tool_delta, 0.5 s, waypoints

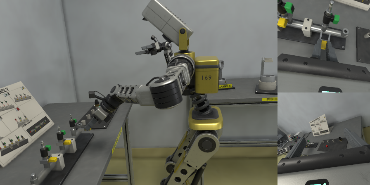R 2 124 1506, -91 7 -42, -37 34 86, 110. L -247 382 882, -72 69 8, 12 0 99, 15. Base. Camera 472, -2 27 96, 100 7 0

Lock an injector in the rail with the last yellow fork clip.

R500500500 L511496511501500499485 B500500500
